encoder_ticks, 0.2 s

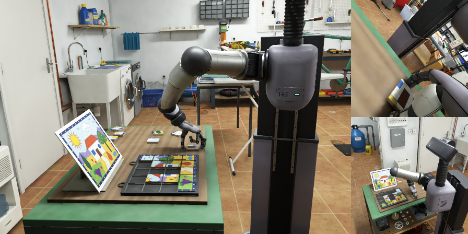R joints 103 20 -58 121 -117 72 -50, 121 -356 827, 0 0 -100, -27 96 0, 63, tips 13 1 105, 20 77 105, 6 77 105, -8 34 55. Torso joints 770. Base. Camera 1198 -40 1266, -91 -32 -27, -33 94 -4
3220,2281,1389,3430,722,2873,1477,63,13,1,105,20,77,105,6,77,105,-8,34,55,770,0,0,2048

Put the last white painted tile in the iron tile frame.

3217,2284,1393,3428,725,2869,1476,63,13,1,105,20,77,105,6,77,105,-8,34,55,770,0,0,2048
